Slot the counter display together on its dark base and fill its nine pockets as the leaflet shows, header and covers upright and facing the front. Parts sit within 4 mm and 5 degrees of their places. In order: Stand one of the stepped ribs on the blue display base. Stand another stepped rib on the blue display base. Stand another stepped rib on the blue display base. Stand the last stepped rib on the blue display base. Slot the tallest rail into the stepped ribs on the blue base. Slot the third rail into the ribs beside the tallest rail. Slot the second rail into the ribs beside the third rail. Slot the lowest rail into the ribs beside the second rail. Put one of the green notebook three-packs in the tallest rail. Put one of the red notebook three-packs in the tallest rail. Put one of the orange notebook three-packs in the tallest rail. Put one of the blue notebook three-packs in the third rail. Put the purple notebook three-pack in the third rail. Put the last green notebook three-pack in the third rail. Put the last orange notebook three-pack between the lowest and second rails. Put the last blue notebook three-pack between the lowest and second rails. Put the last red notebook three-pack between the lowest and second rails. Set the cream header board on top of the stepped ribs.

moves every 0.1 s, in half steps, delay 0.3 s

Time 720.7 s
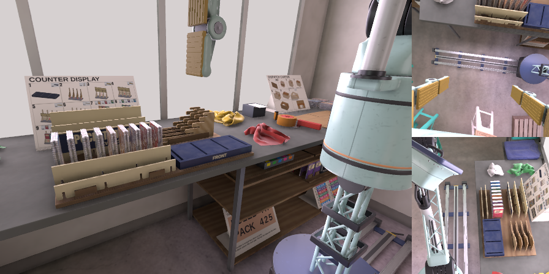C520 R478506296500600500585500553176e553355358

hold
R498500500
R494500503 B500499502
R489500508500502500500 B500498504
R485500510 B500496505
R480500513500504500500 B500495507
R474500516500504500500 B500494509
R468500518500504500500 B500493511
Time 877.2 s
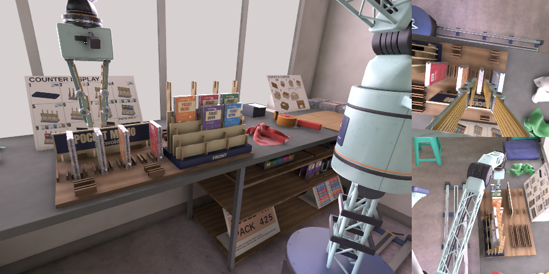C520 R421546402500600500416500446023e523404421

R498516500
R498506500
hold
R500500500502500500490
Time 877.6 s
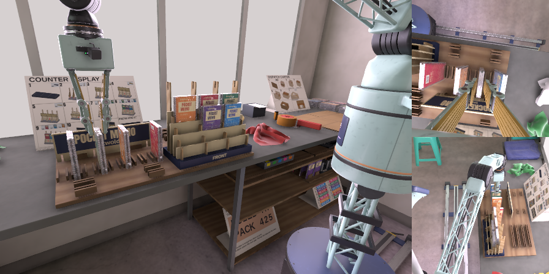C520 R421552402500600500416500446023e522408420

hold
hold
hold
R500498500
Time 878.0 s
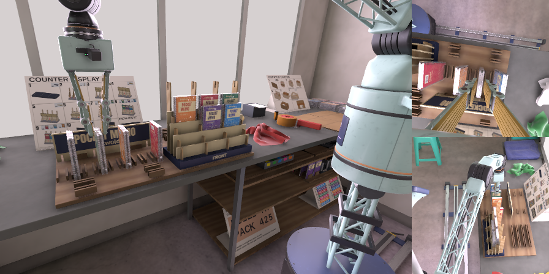C520 R421552402500600500416500446019e521408420

R500478500
R500452500
R500416500
R500394500
R502386500500502500500
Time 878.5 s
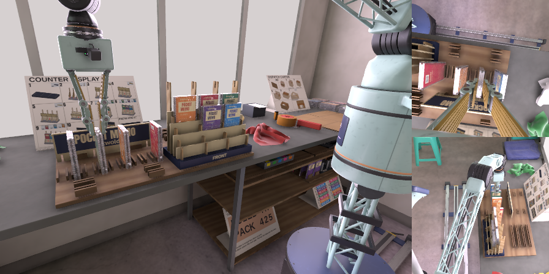C520 R421551402500600501416500446015e522408420

R504394499500506498500
R508424499500516498500
R514456500500528500500
R526476499500536502497
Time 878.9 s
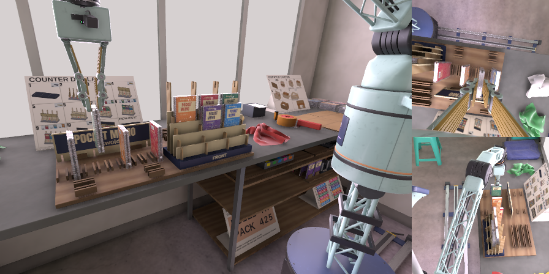C520 R421531402499600501416499446015e527397421

R536478495500540500500
R544478494500540500500
R550480493502540500500
R556480493502538500500
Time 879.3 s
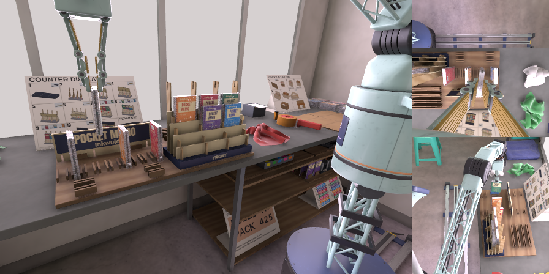C520 R424520402498600500407498462015e532388421

R559482492500538500500
R564484495500540500500
R568484497500540500500
R572486498502538500500
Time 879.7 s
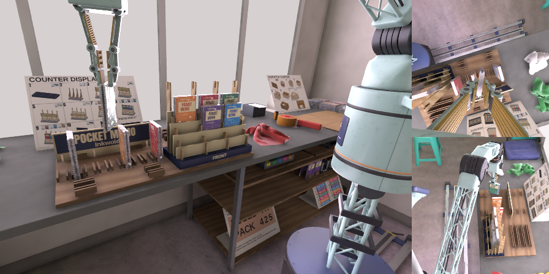C520 R434515401496600502401497490015e540377420

R575488502502538498500
R575492506500540498500
R576494510500540498500
R579496516500538498500
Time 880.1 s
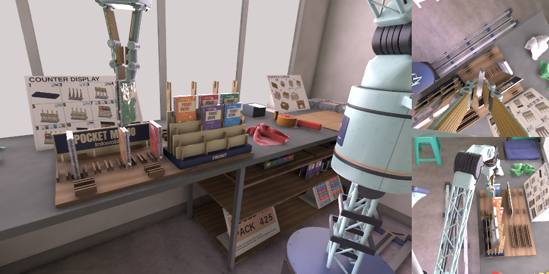C520 R448513400494600503402494519015e550366420

R577498520502538498500
R576504528502540498500
R573506535502540500500
R570510543500540500500
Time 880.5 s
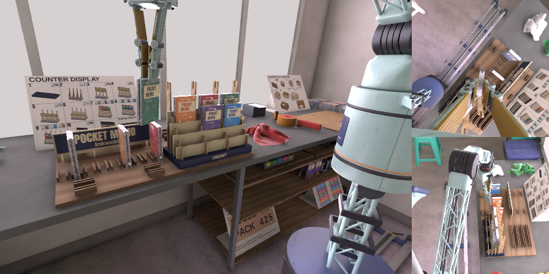C520 R464512402494600504412493546015e560356421

R567512550500538498500
R560520559502536498500
R548522560502532498500
R530524546502520498500
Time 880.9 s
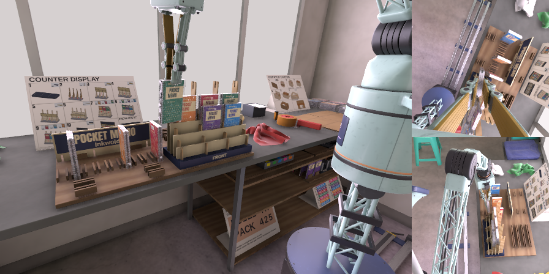C520 R479513409493600506429491570015e569348424

R510522531
R500514514
hold
hold
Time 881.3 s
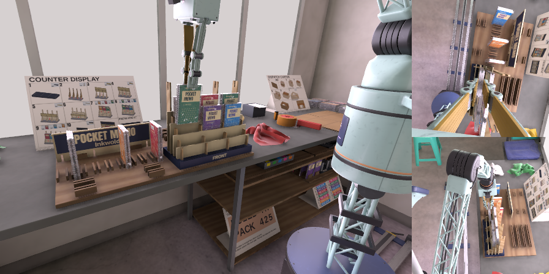C520 R489517421494600507446491584015e572345429

hold
R498504502
R499510504
R497518504
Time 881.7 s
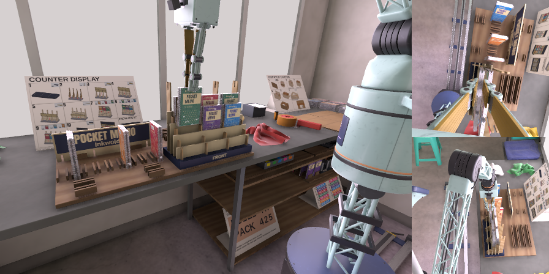C520 R489519423495600507446491584015e570346430

R499524504
R498528502
R500532500504502501500
R504532497511502507500
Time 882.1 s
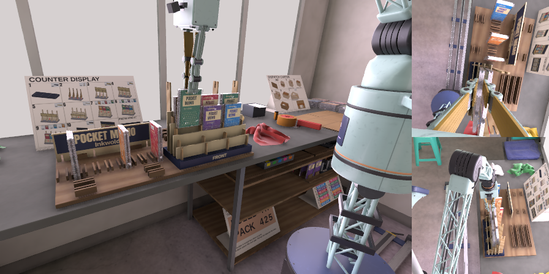C520 R489521423495600508446491584015e568347430

R505530493520500511500
R505524493524500515500
R503520494526500517500
R502518498522500515500
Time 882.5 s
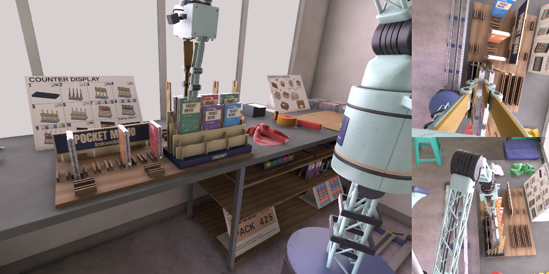C520 R489528423494599511447488584015e565350427

R496518501511500509500
R495520505502500500500
R497518506497500496500
R498512502496500499500
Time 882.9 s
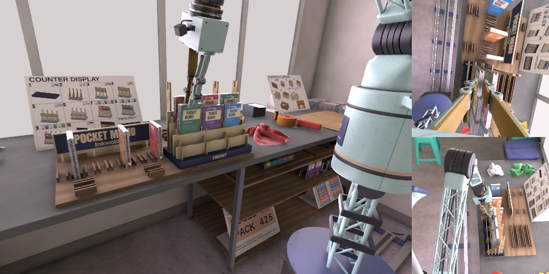C520 R490533422484595525449470581016e565352418

hold
R500504500
hold
hold
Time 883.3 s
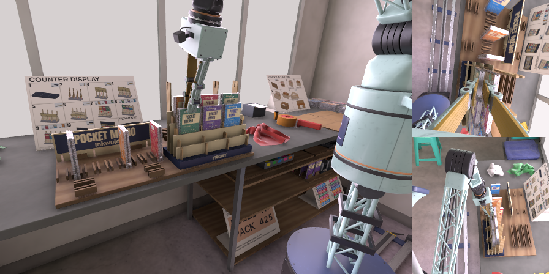C520 R489536423485596525449471581016e562355418

R500504500500500500510
R500504500500500500505
hold
hold
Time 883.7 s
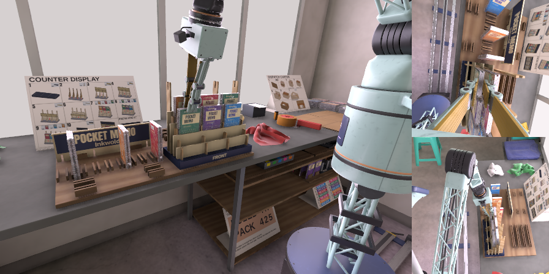C520 R489536423484596525449471581016e562355418

hold
hold
R500496502
R502484500
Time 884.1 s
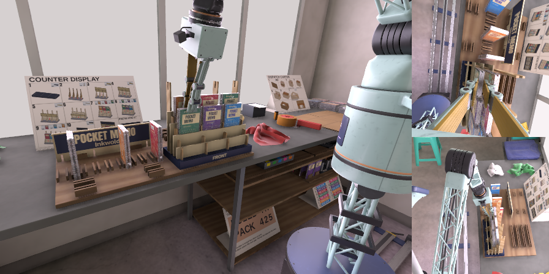C520 R489536423485596525449471581020e562355418

R503464496
R506434485500498500500
R503426477500490498500
R490446473499478494500
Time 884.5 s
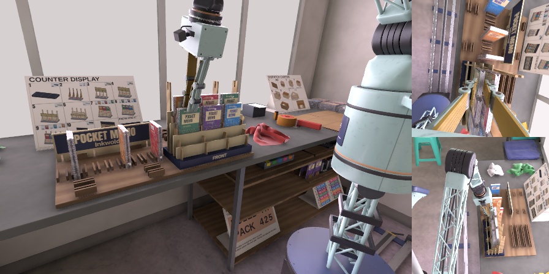C520 R489535423484596525449471581021e563354418

R475476477499468492500
R467492480499464490500
R470496484497462490500
R470498486497460492500
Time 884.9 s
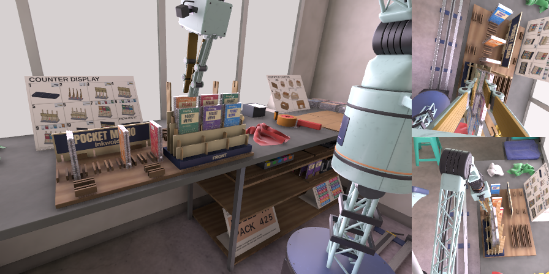C520 R489522418484596523440472575021e571347419

R470502488497460492500
R470504488497462494500
R469508492497462492500
R467508496497462492500
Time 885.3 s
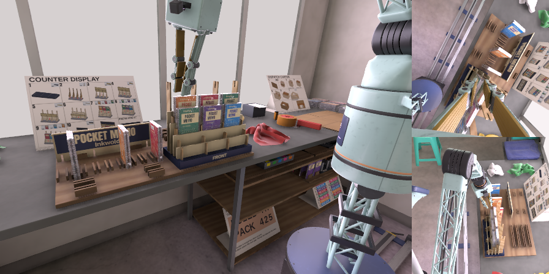C520 R482521415485597517420478555021e569348420

R465510497495460493500
R463514497495460495500
R462520499497462494500
R458522500497462494500
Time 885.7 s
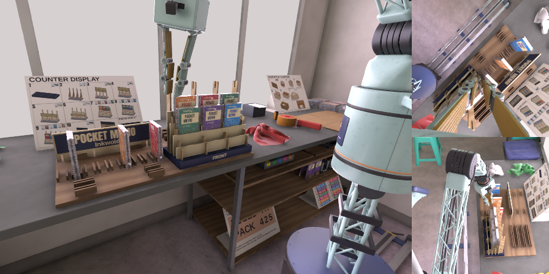C520 R475523413487598512406484531021e565352421

R454524500497460494500
R450528501497460494500
R445532499497462494500
R439536500497462494500
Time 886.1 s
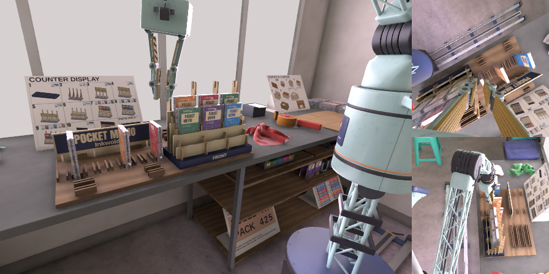C520 R467527413490599507401490503021e558357423

R434540501497462494500
R427544500497462494500
R425546498497462494500
R427544498497466496500
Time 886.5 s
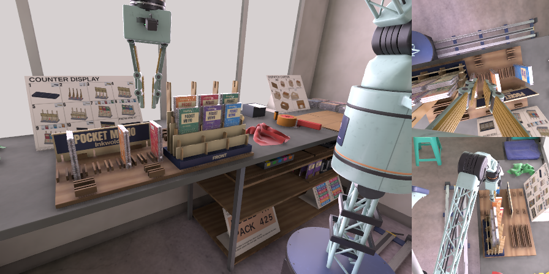C520 R455533413495600503403496475021e547368425

R439536496496474499500
R457526498498482500500
R476514499498490502500
hold
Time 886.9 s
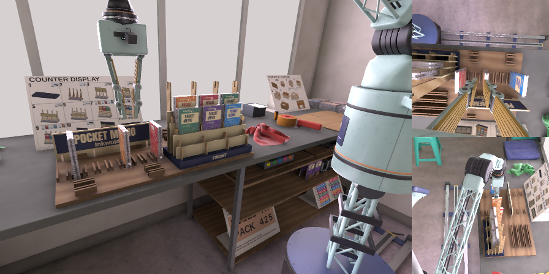C520 R440542412501600501413501451021e534384426

R498502500
hold
hold
R500506500500500502500
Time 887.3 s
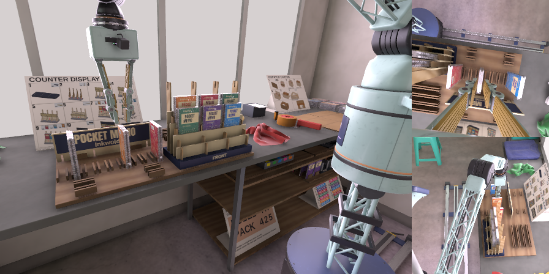C520 R436545412501600500416501446021e529391426

R500516500
R500528500
R500532500
R500526500
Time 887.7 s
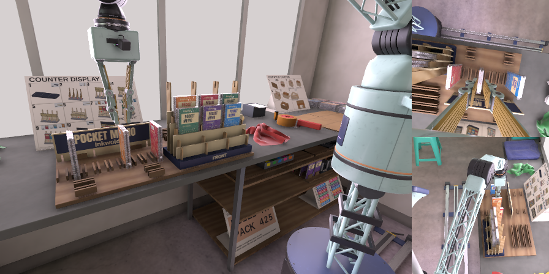C520 R436546412500600500416500446021e530391426

R500516500
R500508500
hold
hold
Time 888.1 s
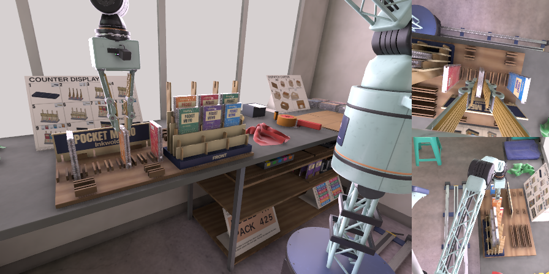C520 R436551412500600500416500446021e528394426

R502500500500500502492
hold
hold
hold
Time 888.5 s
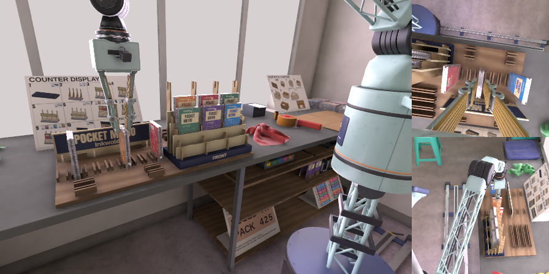C520 R436552412500600500416500446021e528395425

R498494500
R498476500
R502452498500502500500
R510430487500510500500
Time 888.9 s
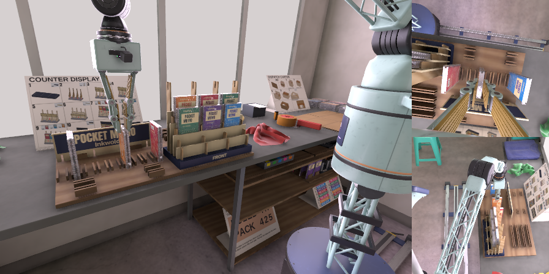C520 R436552412499600500416499446015e528394425

R524422471500518500500
R541428456500526500500
R556438450500534500500
R567450455500538500500
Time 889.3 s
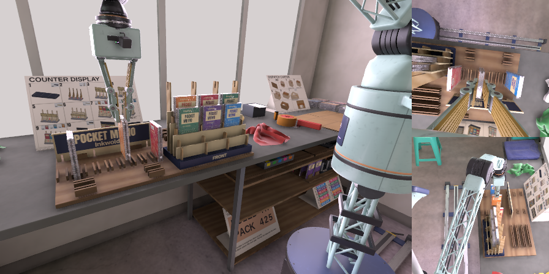C520 R437542410499600500414499450015e531389425

R574456464502538500500
R581462475500536500500
R588468482500536498500
R592474494500538498500
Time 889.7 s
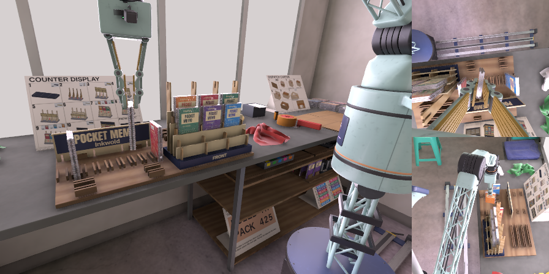C520 R449530401497600501404497472015e542375420

R595480501500538498500
R600484511500538498500
R602486521499538496500
R602492527501538496500
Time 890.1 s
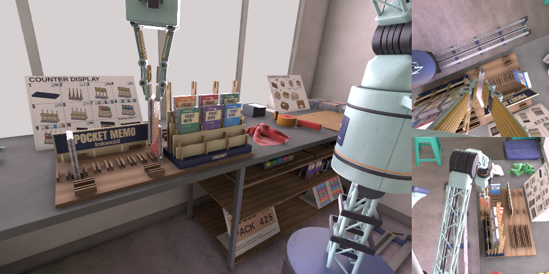C520 R468523398495600502400495499015e555361418

R602496535501538496500
R600498541502538498500
R599500549502538498500
R598504555501538496500
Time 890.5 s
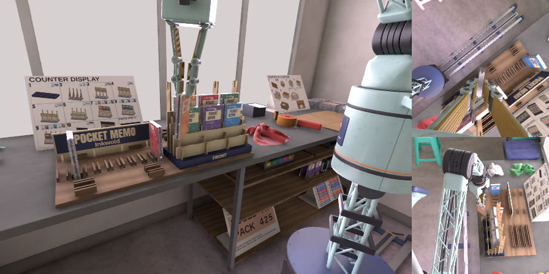C520 R489521402494600503404493527015e568349420

R593506562501538496500
R588508569502538498500
R582510574502538498500
R575510579502538498500
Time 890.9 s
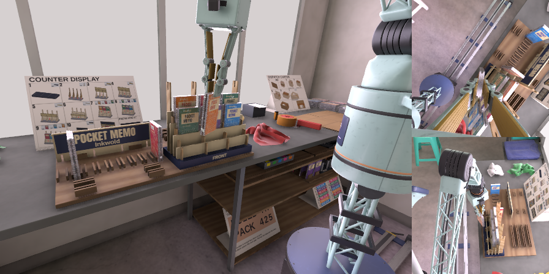C520 R509522413493600504415492552015e579341424

R568512584502536498500
R558512583502534498500
R545516579504530497500
R524520557504518497500
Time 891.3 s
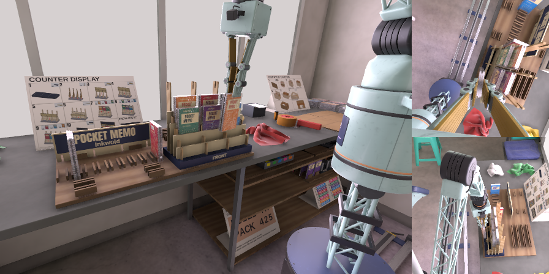C520 R525524429493600505432492573015e585336432

R506520533
R500512514
R499504504504500497500
hold
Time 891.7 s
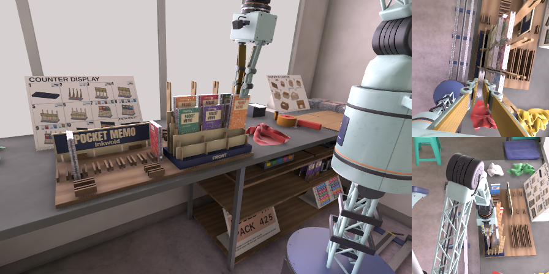C520 R533527442494600506446492584015e586334440

hold
R496504503
R497508504
R495518505
